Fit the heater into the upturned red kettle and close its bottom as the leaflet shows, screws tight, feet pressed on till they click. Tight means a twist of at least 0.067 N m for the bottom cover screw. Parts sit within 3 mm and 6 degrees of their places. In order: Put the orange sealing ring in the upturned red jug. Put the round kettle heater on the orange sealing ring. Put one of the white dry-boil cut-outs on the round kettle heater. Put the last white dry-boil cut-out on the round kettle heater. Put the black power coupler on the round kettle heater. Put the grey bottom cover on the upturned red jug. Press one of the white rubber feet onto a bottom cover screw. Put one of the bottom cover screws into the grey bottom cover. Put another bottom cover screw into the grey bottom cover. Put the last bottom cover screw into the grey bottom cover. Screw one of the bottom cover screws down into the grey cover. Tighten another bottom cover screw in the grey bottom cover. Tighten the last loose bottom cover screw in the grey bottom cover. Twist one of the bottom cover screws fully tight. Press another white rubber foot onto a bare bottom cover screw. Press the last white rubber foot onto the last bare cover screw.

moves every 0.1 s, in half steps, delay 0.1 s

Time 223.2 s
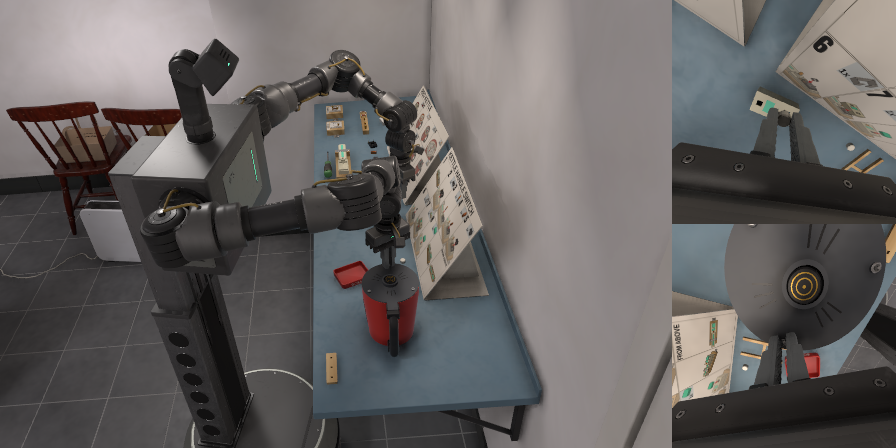C537 R513757542500600500413500451008e494665489 L531774649500600500542500409016e487673677

hold
hold
R500502500500506500500
R500502500500510500500
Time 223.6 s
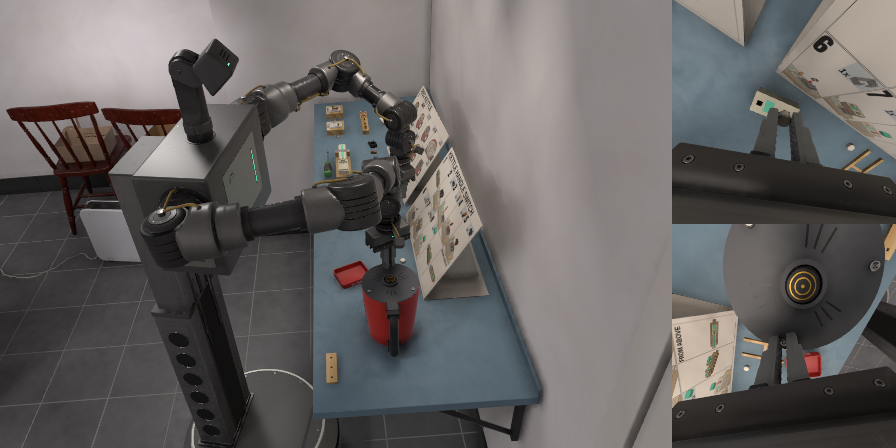C537 R513757542500600500412500452008e494665489 L531774649500600500542500409016e487673677

R500502500500512500500
R500502500500514500500
R500502500500514500500
R500502500502514501500
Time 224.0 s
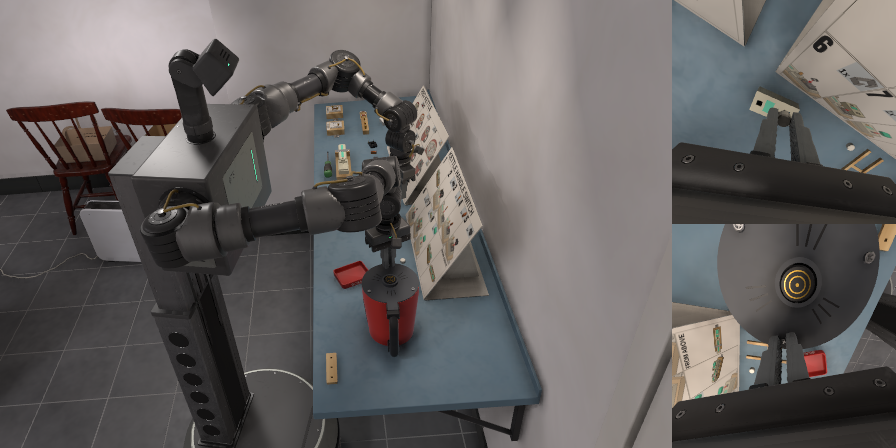C537 R513757542500600500408500461008e495666489 L531774649500600500542500409016e487673677

R500502500502514501500
R500502500500512500500
R500504500500514500500
R500502500500514500500
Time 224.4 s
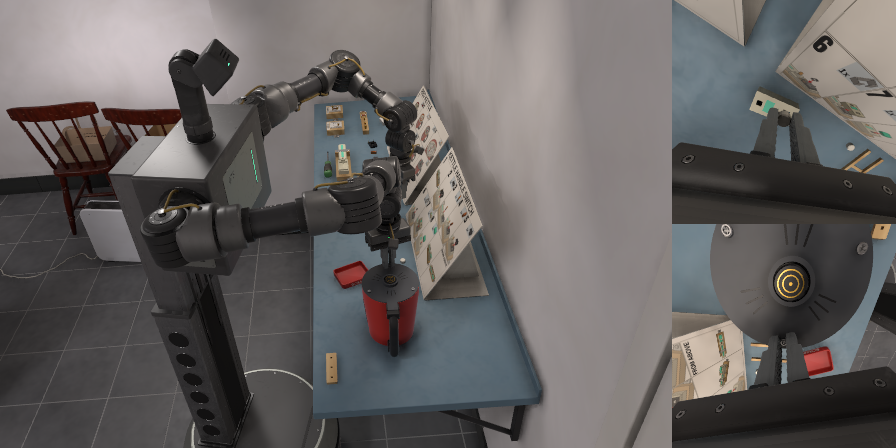C537 R513757542500600500405500468008e495666488 L531774649500600500542500409016e487673677

R500502500500514500500
R501502498500512500500
R501502498500512500500
R501502498500514500500
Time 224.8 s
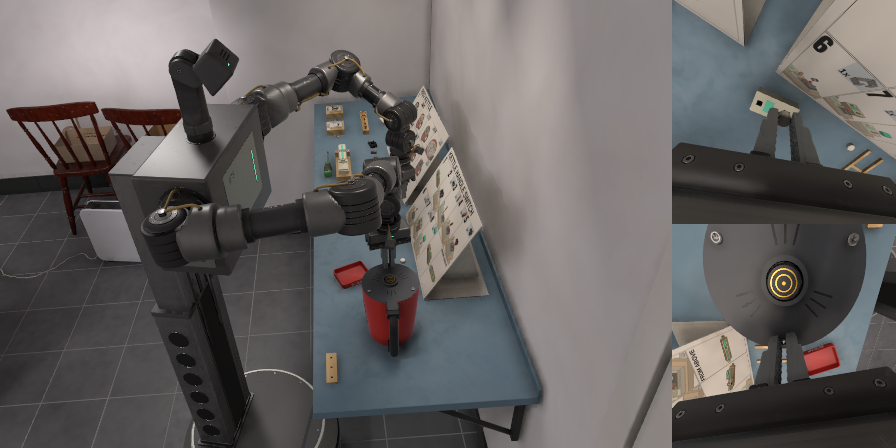C537 R513757542500600500403500477008e495667488 L531774649500600500542500409016e487673677

R501502498500514500500
R501502498500514500500
R501502498500514500500
R501502498500514500500
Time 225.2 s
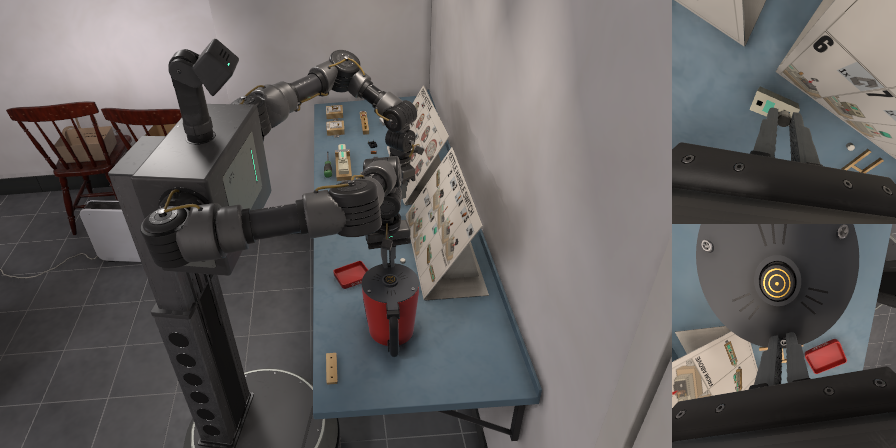C537 R513757542500600500401500488008e495668488 L531774649500600500542500409016e487673677

R500502500500514500500
R500504500500514500500
R500502500500512500500
R500502500500512500500
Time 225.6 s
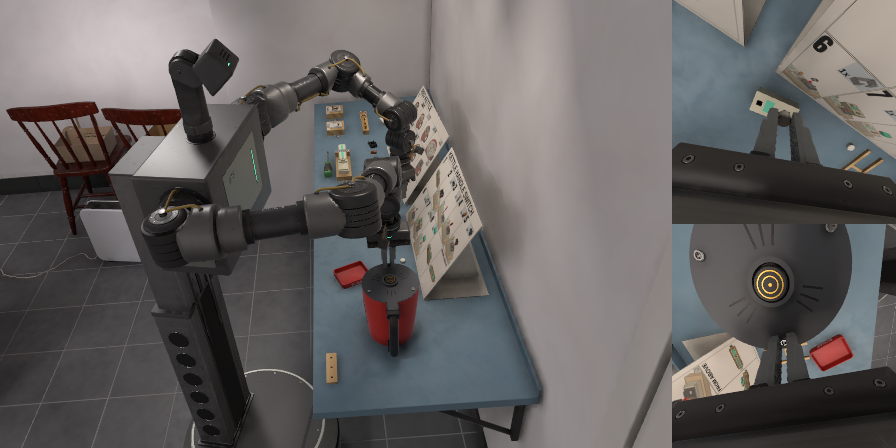C537 R513757542500600500400500497008e495669488 L531774649500600500542500409016e487672677

R500502500502514501500
R501504498500514500500
R501502498500514500500
R501502498500514500500
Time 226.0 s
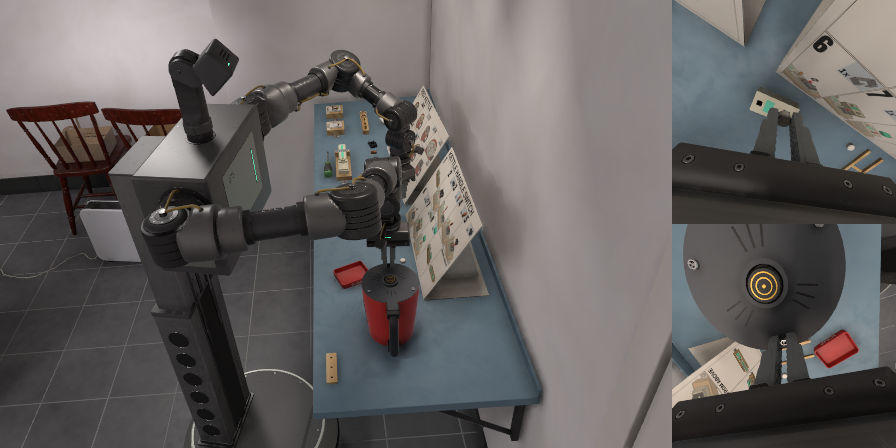C537 R513757542500600500400500507008e495670488 L530774649500600500542500409016e487672677

R500502500500514500500
R501502498500514500500
R501502498500514500500
R501502498500514500500
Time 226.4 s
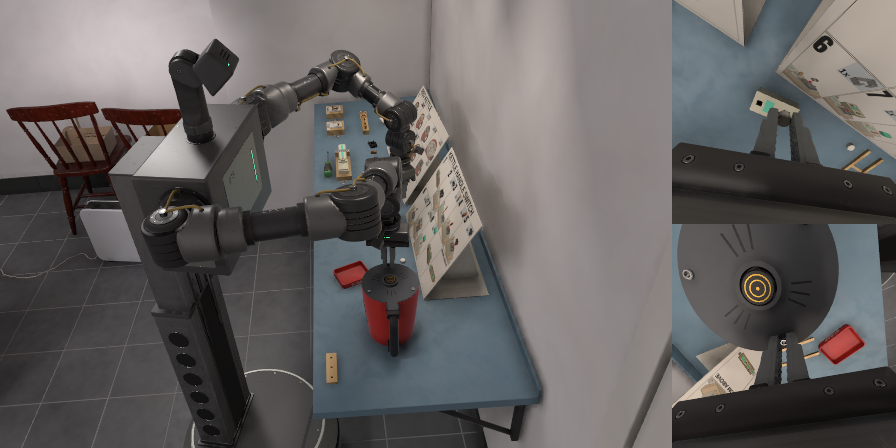C537 R513757542500600500401500516008e495670488 L531774649500600500542500409016e487673677

R501502498500514500500
R500502500500512500500
R500502500500512500500
R500502500500514500500
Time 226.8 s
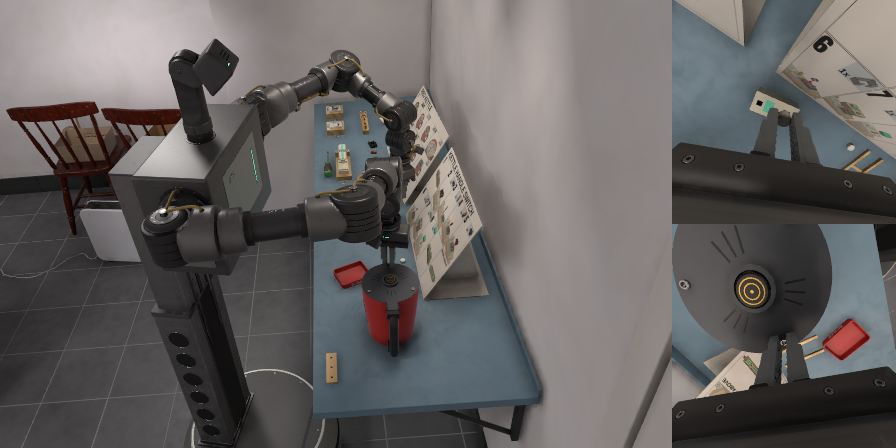C537 R513757542500600500403500525008e495671488 L531774649500600500542500409016e487673677

R500502500500514500500
R500502500500514500500
R500502500500514500500
R498502499502512501500
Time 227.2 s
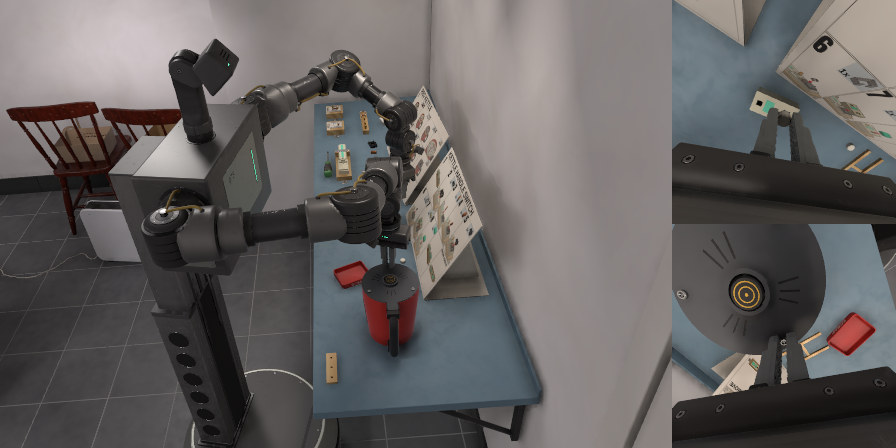C537 R514757542500600500406500534008e495672488 L531774649500600500542500409016e487673677

R498502499500512500500
R498504499500514500500
R498502499500514500500
R498502499500514500500
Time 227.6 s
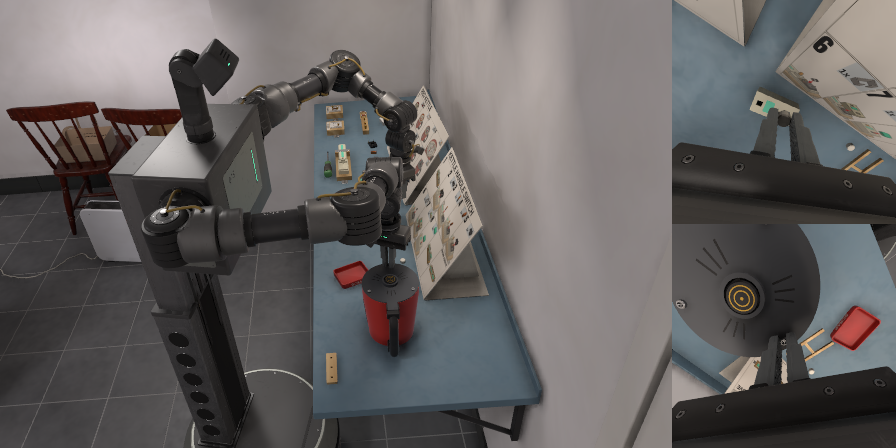C537 R514757542500600500410500543008e495672487 L531774649500600500542500409016e487672677

R500502500500512500500
R500502500500512500514
R500502500500508500511
hold
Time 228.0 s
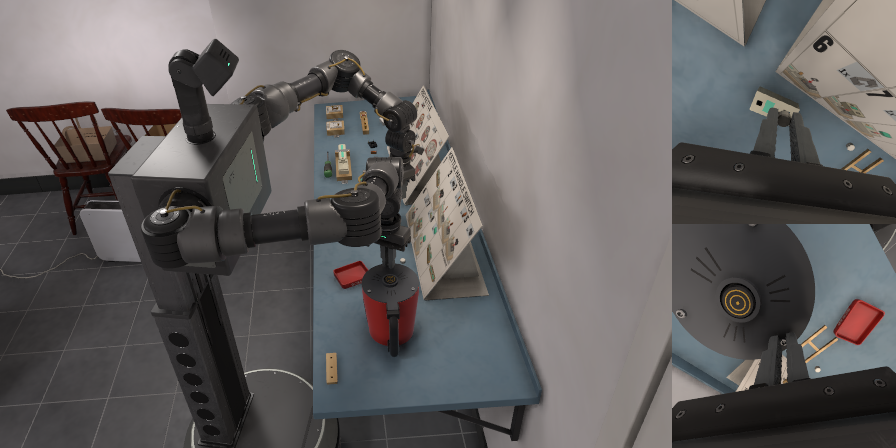C537 R514757542500600500413500550012e495673487 L531774649500600500542500409016e487673677

hold
hold
hold
hold
hold
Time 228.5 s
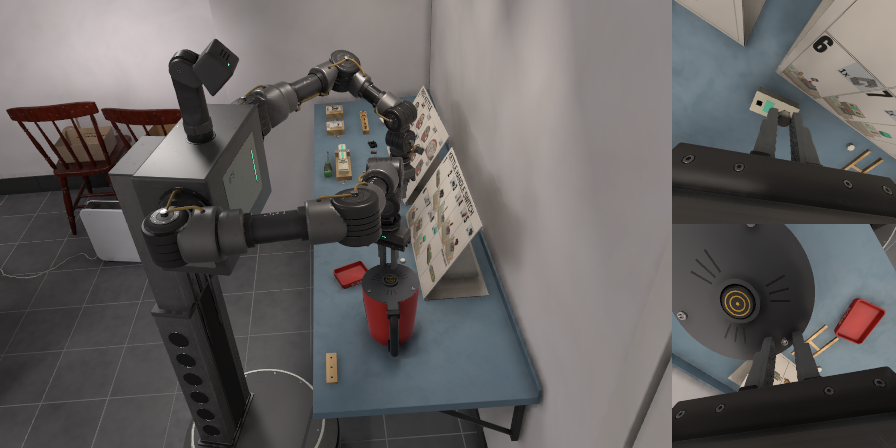C537 R514757542500600500413500550020e495673487 L531774649500600500542500409016e487673677

hold
hold
R498472499e501464496
R496446495500496500500e497428493
R491448482500470500500e494414484
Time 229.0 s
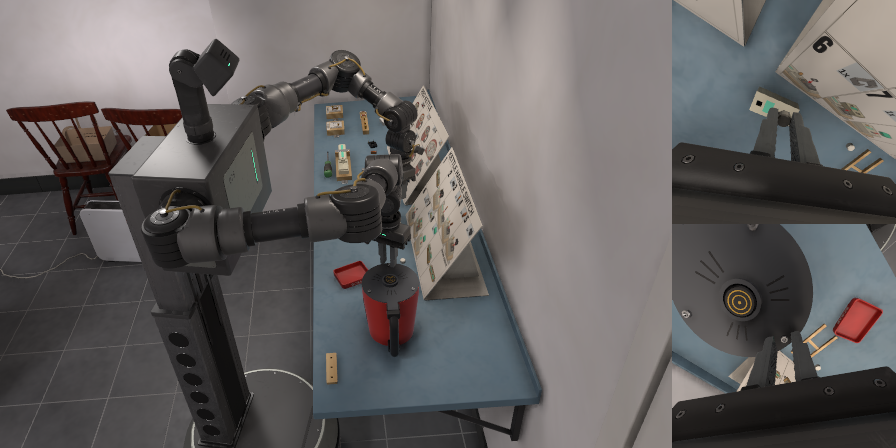C537 R514753542500600500413500550019e495670487 L531774649500600500542500409016e487673677

R480470465500442500500e493428471
R473486453501424503500e494450458
R472496448501416503500e495466453
R474502449500416500500
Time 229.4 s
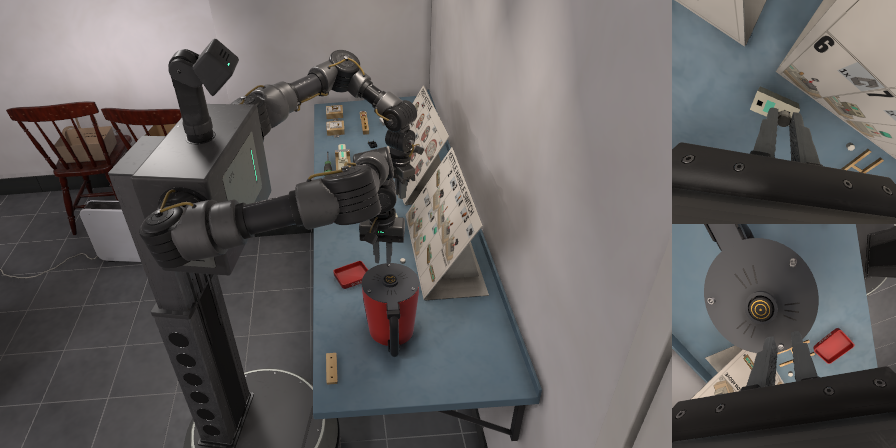C537 R508747533500600500400500500019e493654479 L531774649500600500542500409016e487673677

R473502451500414500500
R472500452500414500500
R470502451500416500500
R475512455500426500500
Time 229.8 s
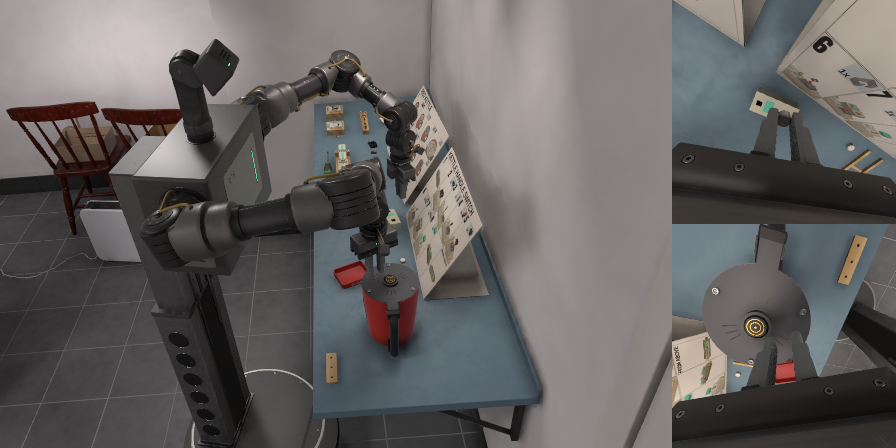C537 R502748523500600500420500440019e492650469 L531774649500600500542500409016e487673677

R481522463499440502500
R488530478499464502500
R497532493
R499522502
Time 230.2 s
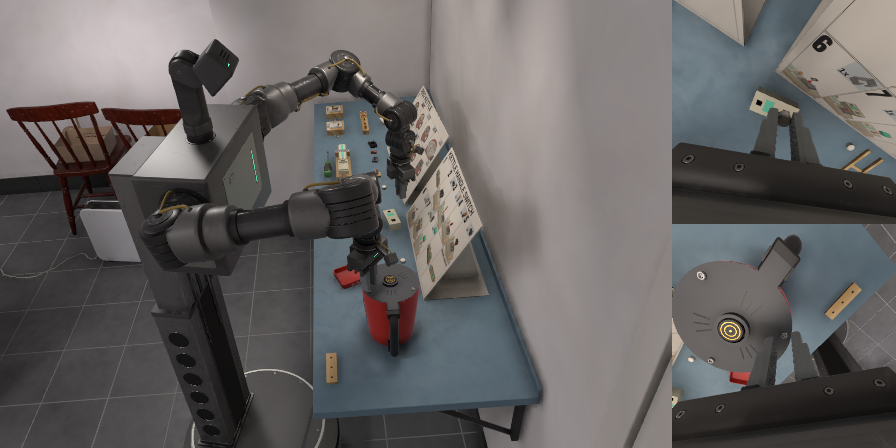C537 R500752517500600500440499420019e492651466 L531774648500600500542500409016e487673677

R499508502
hold
hold
hold
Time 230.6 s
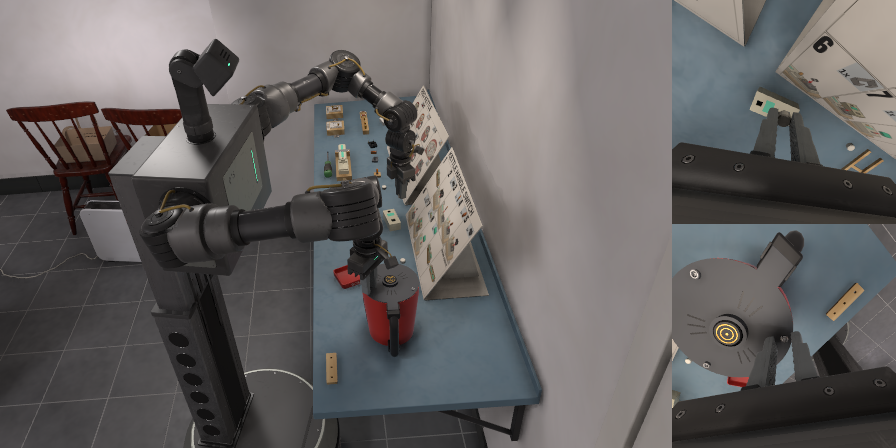C537 R500754518500600500440499420019e493654466 L531774649500600500542500409016e487673677

R500502500
R500506500
R498510499
R499510497
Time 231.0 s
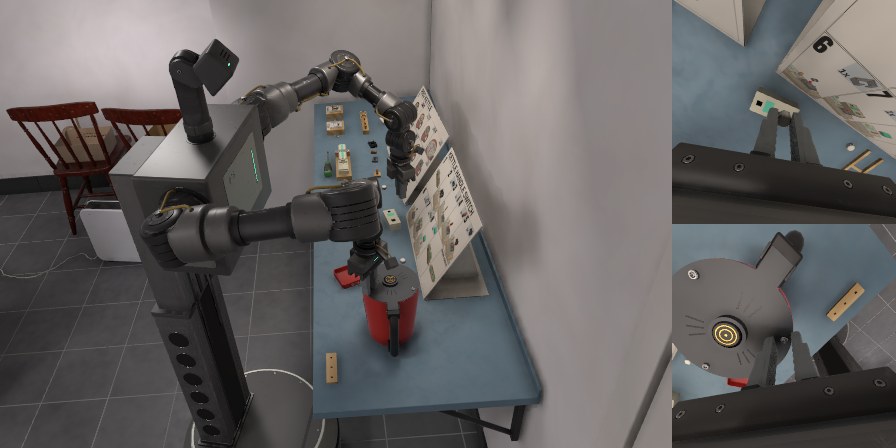C537 R500755518500600500440499420019e493654466 L531774649500600500542500409016e487673677

R498506499
R498502499
R500502500
R500504500
R500502500500500500493
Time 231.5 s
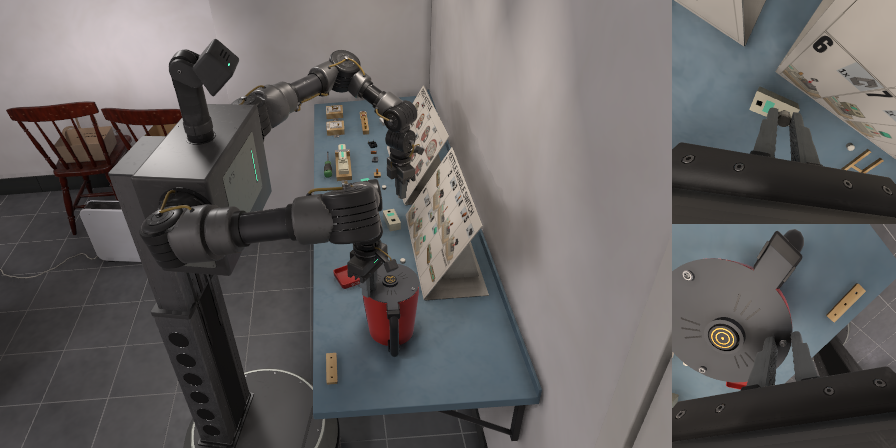C537 R500757517500600500440499420019e493655466 L531774649500600500542500409016e487673677

hold
R498504499
R498502499500500500496
hold
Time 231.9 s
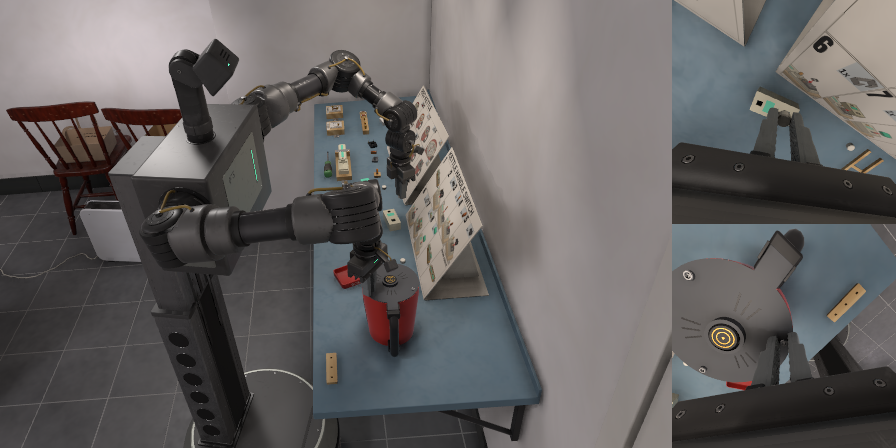C537 R500756518500600500440500420009e493655466 L531774649500600500542500409016e487673677

R498502499500500500497
hold
hold
R498504499500502500500
R498502499500516500500
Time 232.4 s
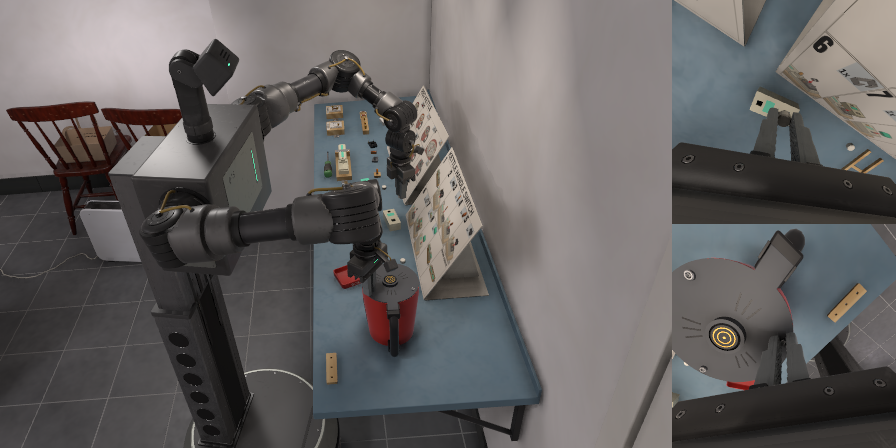C537 R500756518500600500440500420008e493655466 L531774649500600500542500409016e487673677

R498502499500528500500
R498502499499526502500
R499502497499518502500
R499502497500514500500
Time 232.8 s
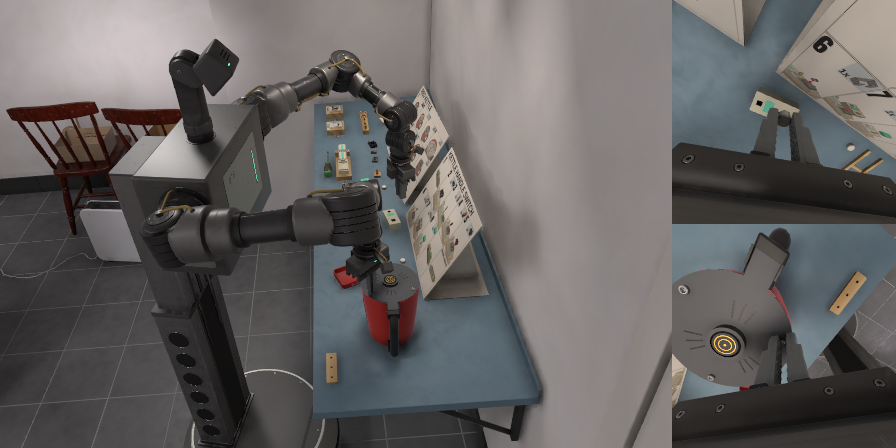C537 R500757518500600500427499431008e493656465 L531774649500600500542500409016e487673677

R499504497500514500500
R499502497500514500500
R499502497500514500500
R499502497500514500500
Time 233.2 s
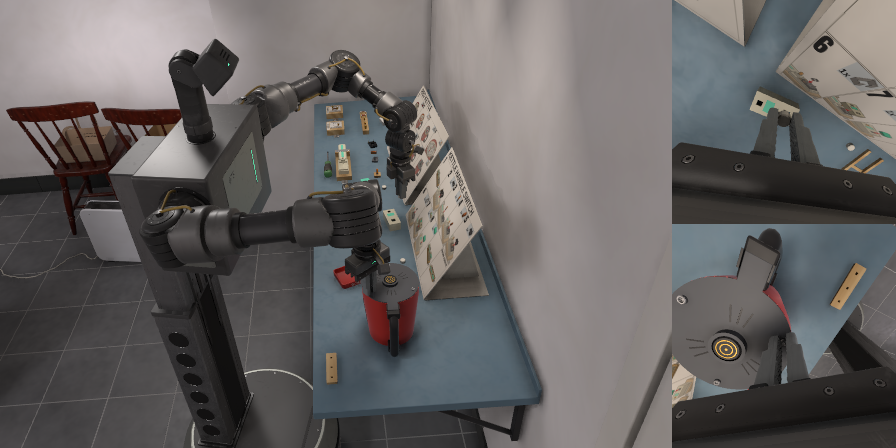C537 R499757518500600500422500438008e493657465 L531774649500600500542500409016e487673677

R499502497499514502500
R499502497499514502500
R499504497500514500500
R499502497500514500500
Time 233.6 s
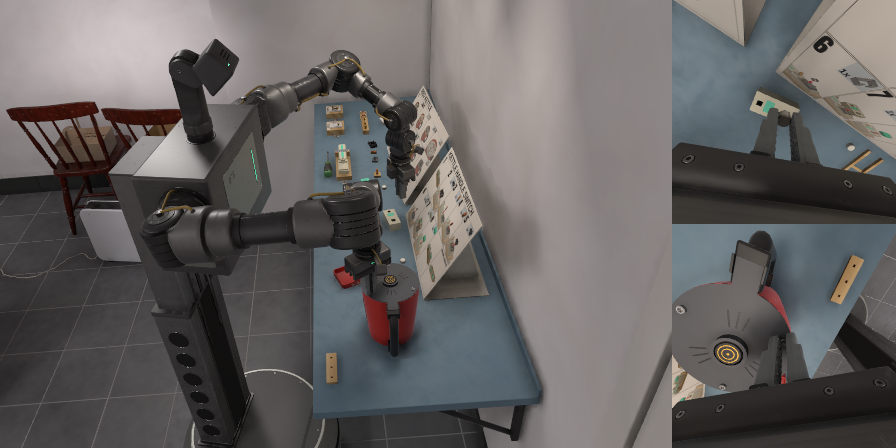C537 R499757518500600500415500447008e493658465 L531774649500600500542500409016e487673677

R499502497500514500500
R499504497500514500500
R499504497500514500500
R499502497499514502500
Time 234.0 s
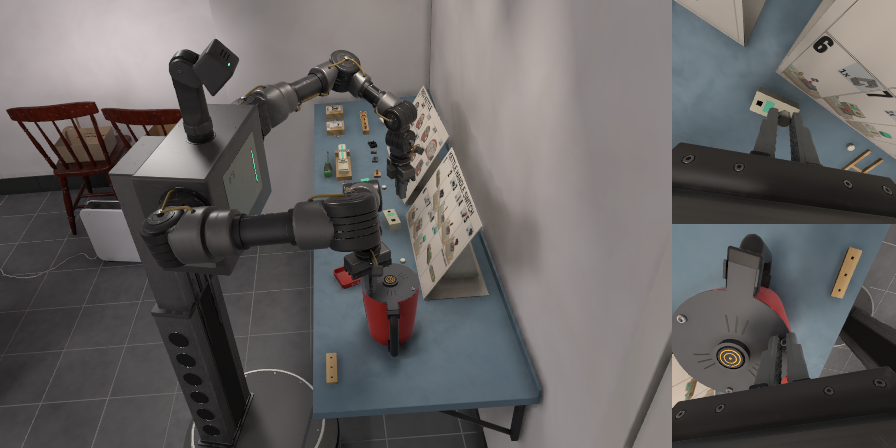C537 R499757518500600500411500455008e493658464 L531774649500600500542500409016e487673677

R499502497499512502500
R499502497500514500500
R499502497500514500500
R499502497500514500500
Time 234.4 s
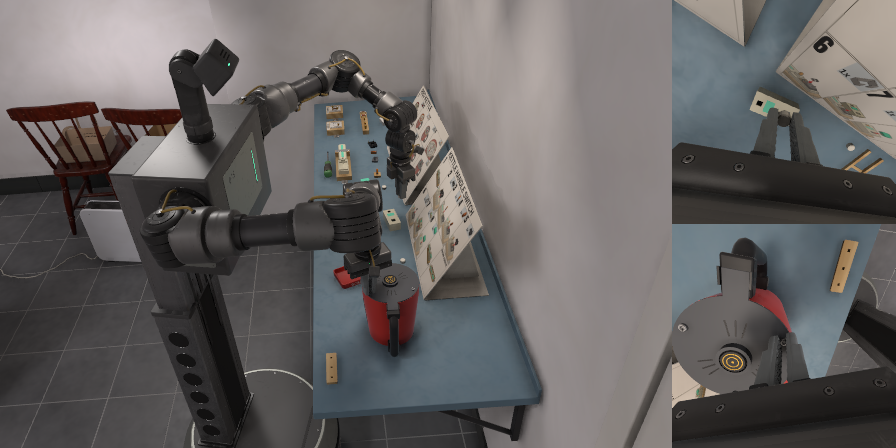C537 R499757518500600500407500462008e493659464 L531774649500600500542500409016e487673677

R499502497500514500500
R499502497500514500500
R499502497499512502500
R499502497499512502500
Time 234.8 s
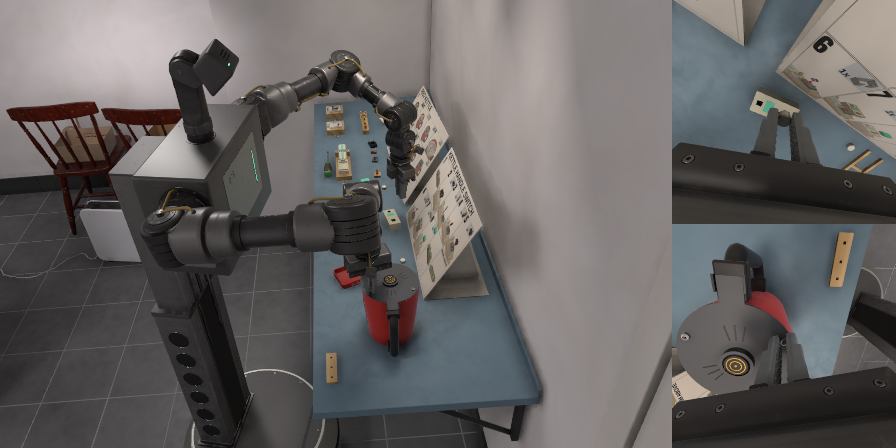C537 R499757518500600500404500471008e493659463 L531774649500600500542500409016e487673677

R498502499500514500500
R499504497500514500500
R499502497500514500500
R499502497500514500500
